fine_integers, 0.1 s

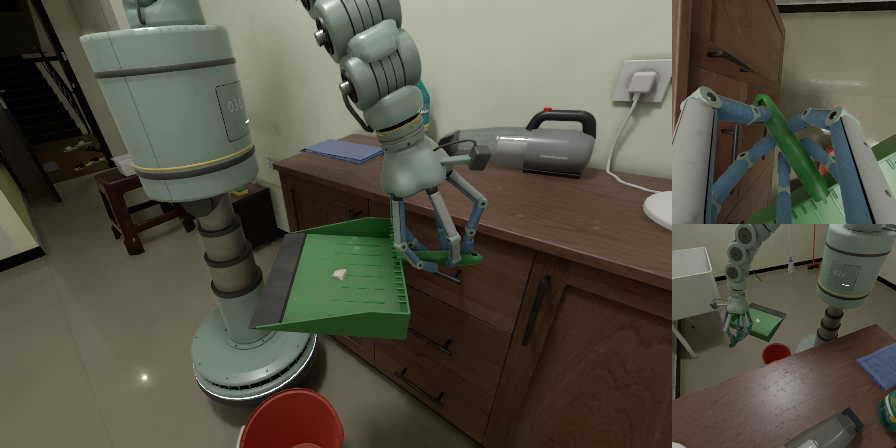R 579 -306 826, 33 3 -94, -94 -8 -33, 41, tips 0 -34 190, 14 -5 191, 14 20 191, -13 18 190, -13 -4 191. Camera 499 -724 1129, -18 85 -50, 98 15 -9
57878,-30583,82600,-21177,19430,-3333,4143,0,-3352,18964,1438,-467,19143,1433,1972,19057,-1343,1849,19042,-1317,-428,19086

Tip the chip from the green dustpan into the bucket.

57336,-32188,78599,-20595,20232,-3542,2658,0,-15,17688,-3511,1150,15955,-1451,-2006,16478,1549,-2141,16448,3436,1141,15968
